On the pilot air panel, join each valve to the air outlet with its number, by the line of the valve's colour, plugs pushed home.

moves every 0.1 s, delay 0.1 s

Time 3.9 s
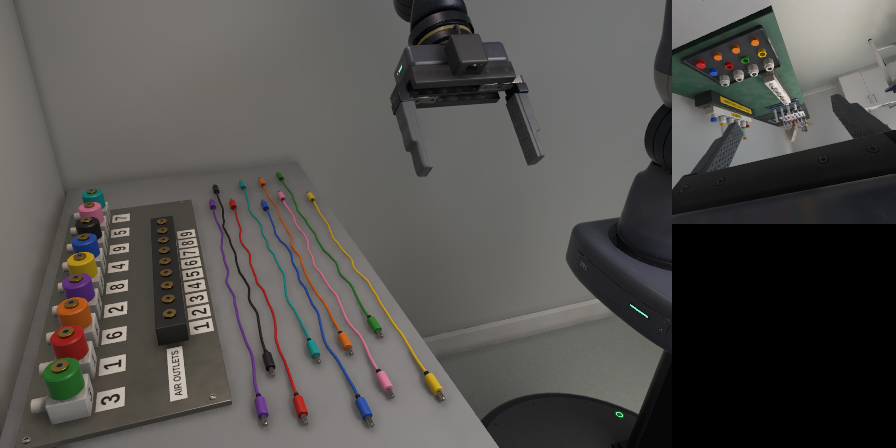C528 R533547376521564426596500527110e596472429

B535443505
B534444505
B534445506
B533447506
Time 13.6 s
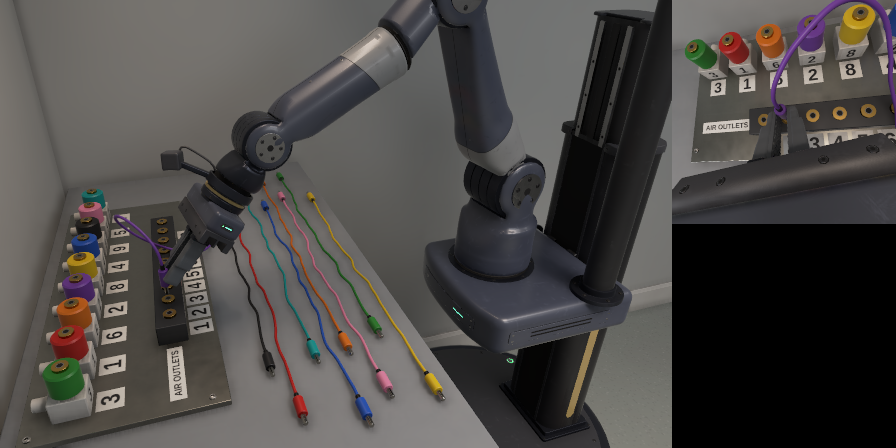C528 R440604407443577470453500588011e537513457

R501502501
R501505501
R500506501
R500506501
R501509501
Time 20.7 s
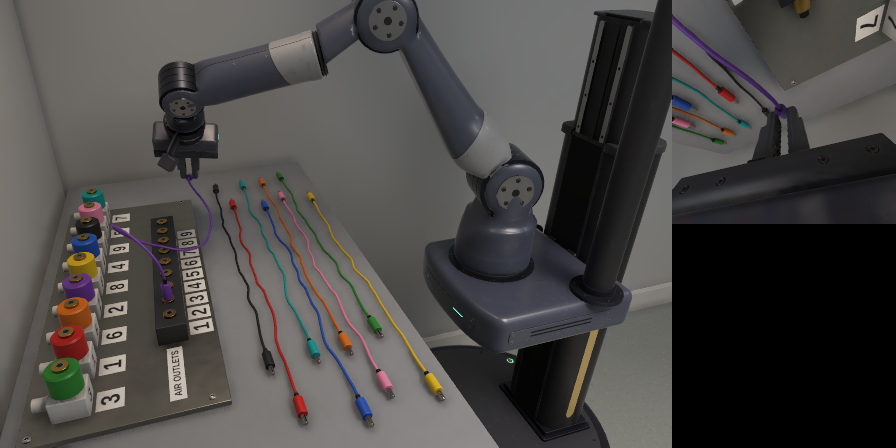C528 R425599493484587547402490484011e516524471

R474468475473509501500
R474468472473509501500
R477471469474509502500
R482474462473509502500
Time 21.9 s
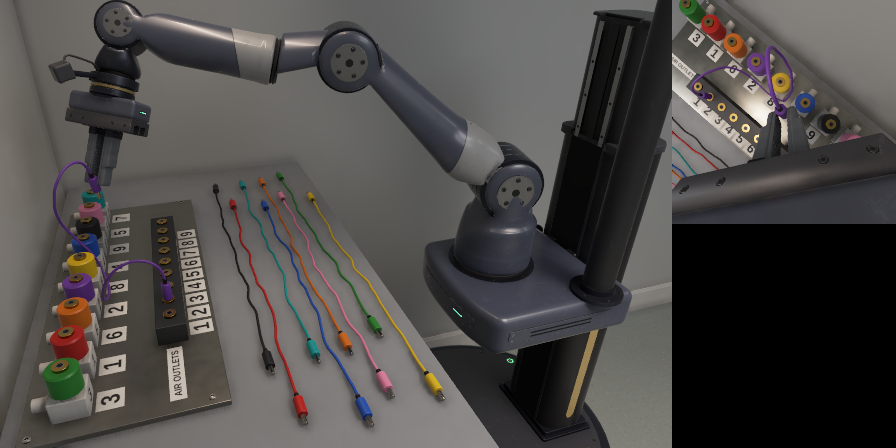C528 R408581434481588456404494529011e502539469

R505512444487504501500
R503517455489504501500
R499524468491503501500
R496526483494502500500
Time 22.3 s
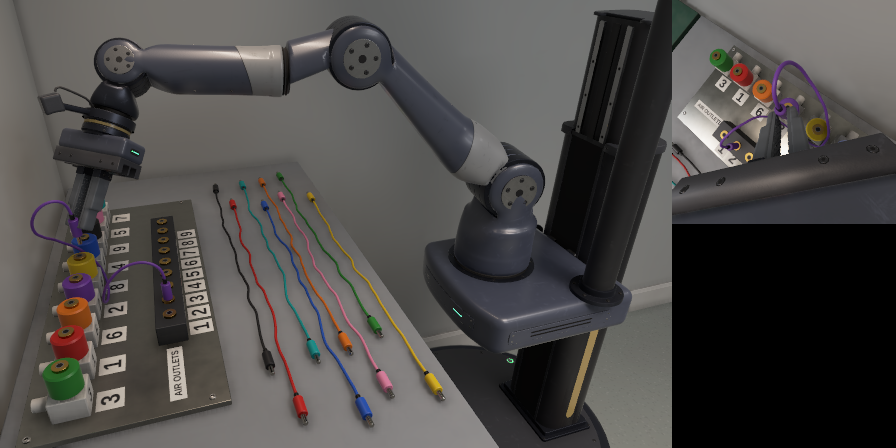C528 R410586413478580444406499535011e506536462

R495523494497501500500
R497512500
hold
hold
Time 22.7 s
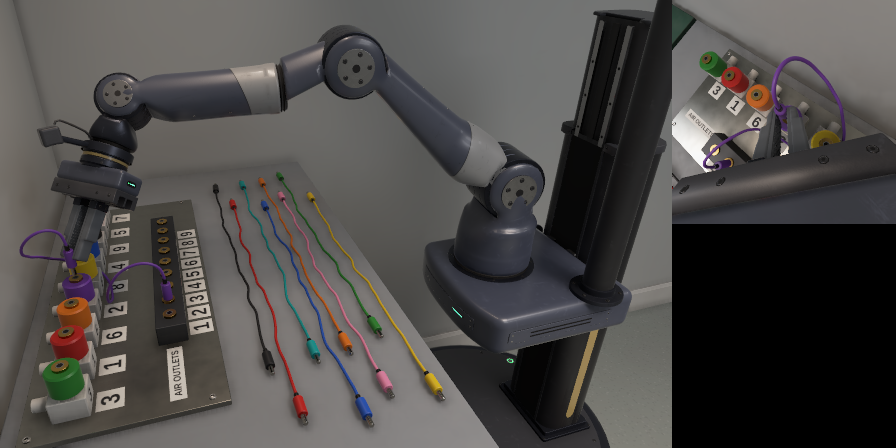C528 R408596408477577440407501536011e503539460

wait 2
R501500501
R501502501
R501504501
R500506501
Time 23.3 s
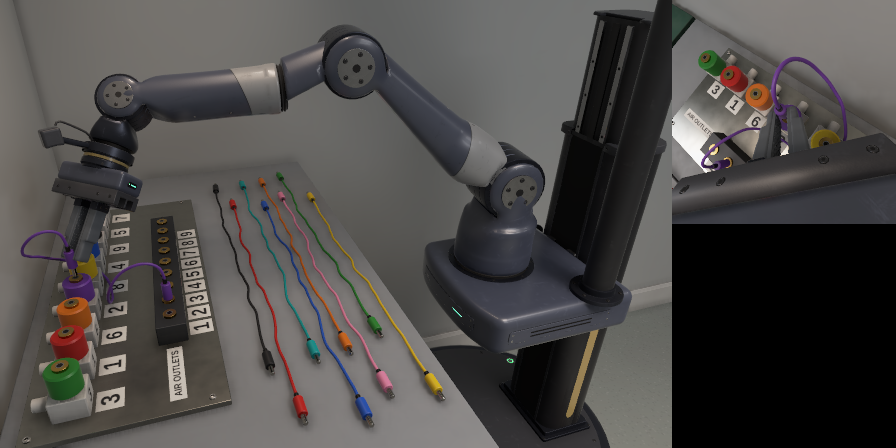C528 R408597409477577440407500536011e503539461

R500509501
R501512501
R501516500
R501517500
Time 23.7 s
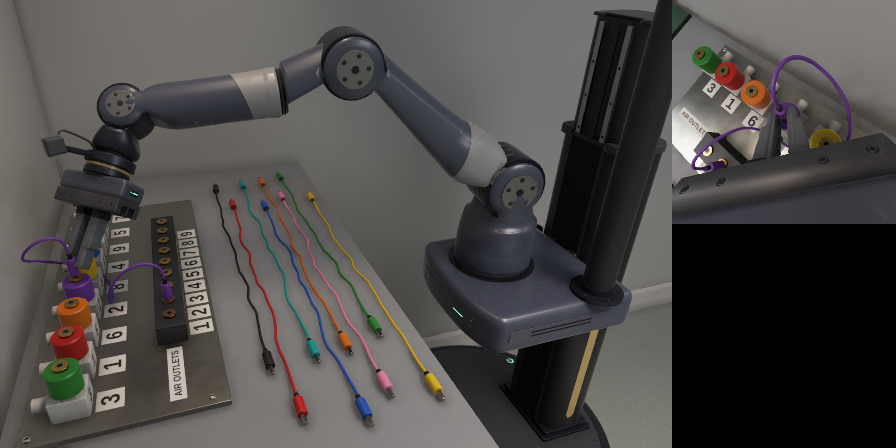C528 R408600409476576440407500536011e503540461

R501517500
R501512500
R501505500
R501498500
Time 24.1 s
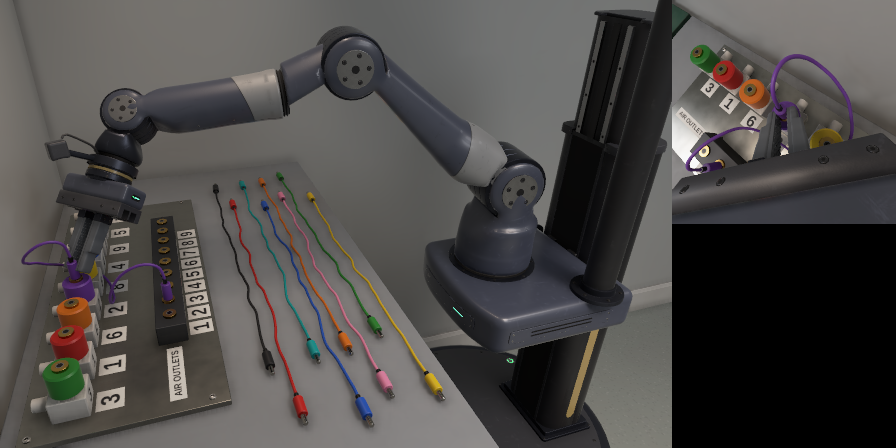C528 R408601409476575439407500537011e503540461

R501497500
hold
hold
R501497500500500501510
hold
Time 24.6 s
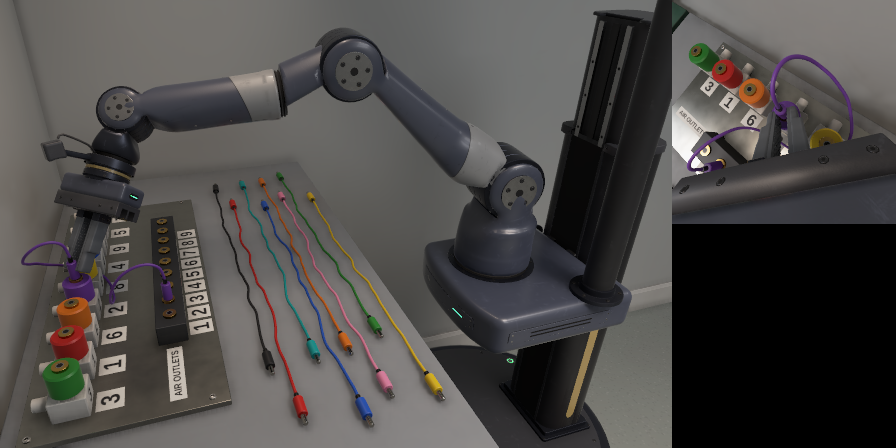C528 R408601409477577441407500537011e503540460

hold
hold
R503493506501500500500
R507481515503499500500
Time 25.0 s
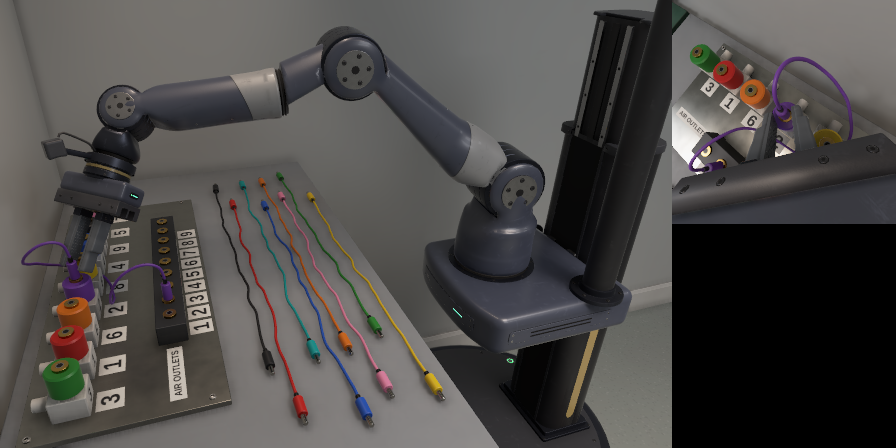C528 R408600409476577441407500537021e503540460

R510469524506498499500
R513461532509497499500
R515459537511496499500
R517462544514496499500
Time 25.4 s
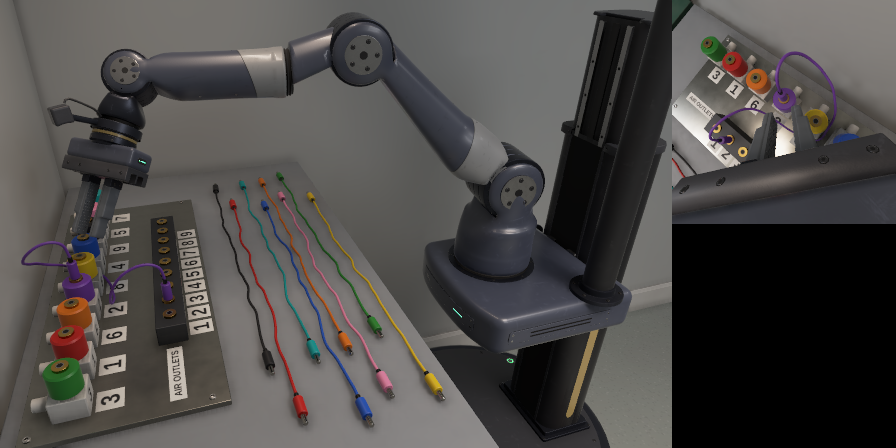C528 R411589418479582447406497534021e507534464

R518473548518495499500
R520483555522493499500
R521493559525492498500
R522499560526492498500
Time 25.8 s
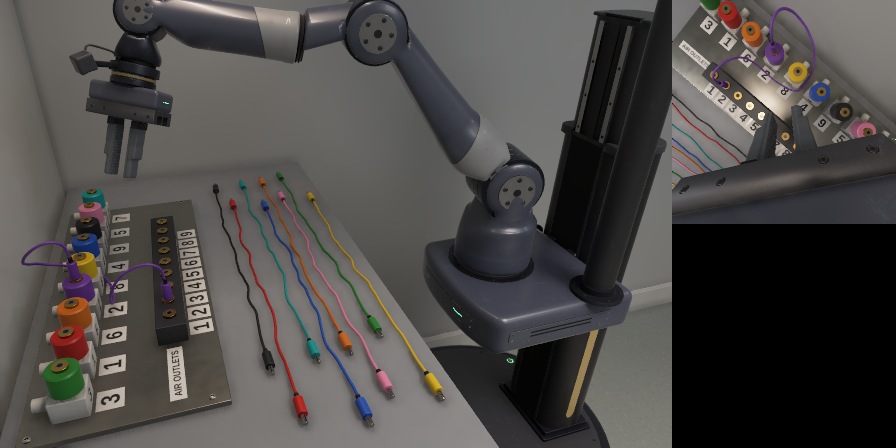C528 R419576439483593468403491524021e513527468

R522502561527492498500
R522504560528492498500
R520508557528492498500
R518513555527491497500
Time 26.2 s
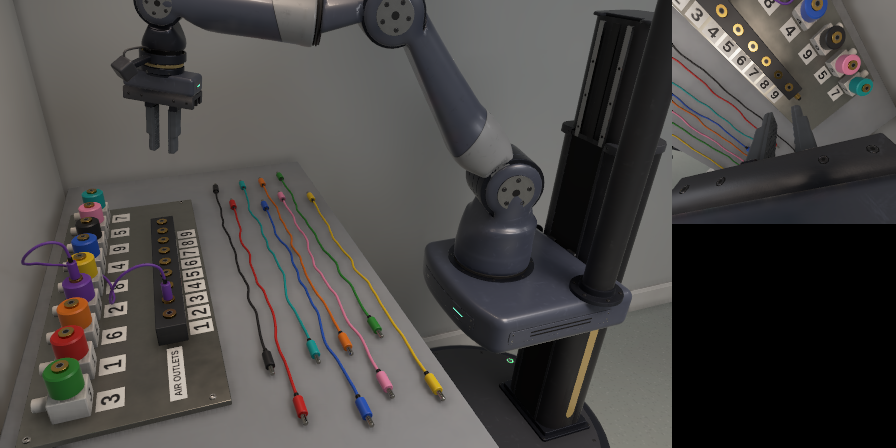C528 R427576462487599500401487510021e520521470

R515520553528491497500
R512528549528492498500
R510536544527492499500
R507542541526491498500
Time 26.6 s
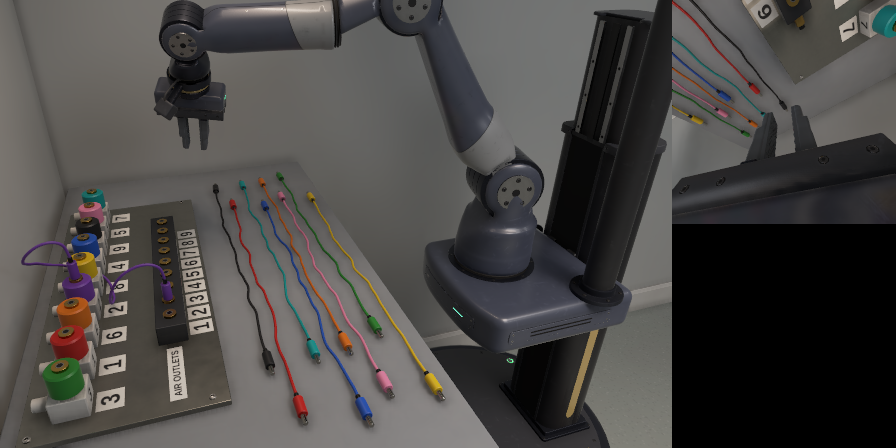C528 R434585488487590542401490491021e525518471

R503544537523492498500
R499543533519494499500
R498537528514495499500
R497529521509497499500
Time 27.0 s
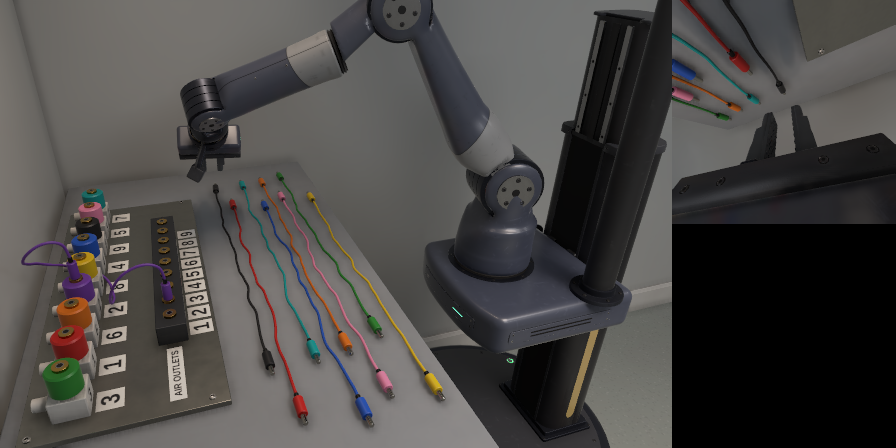C528 R436603505483571568402498478021e520521471

R498519513505498500500
R500508506
hold
hold
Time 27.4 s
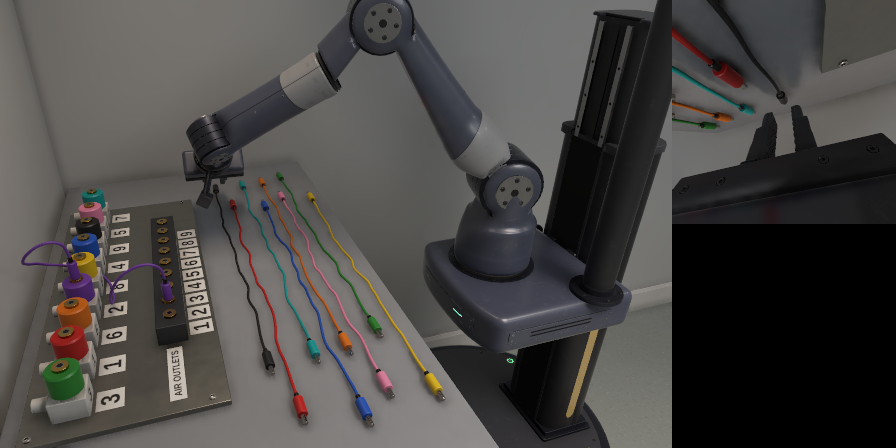C528 R435612512481564574403500474021e515525472

hold
R499506507
R497513515500501500500
R497515517
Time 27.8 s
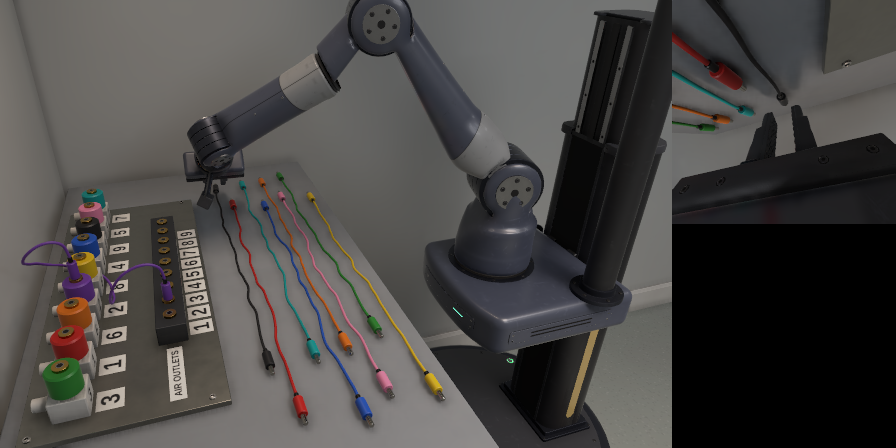C528 R434613514481565574403500475021e514526472

R497512515
R498509512
R499506509500500500479
hold
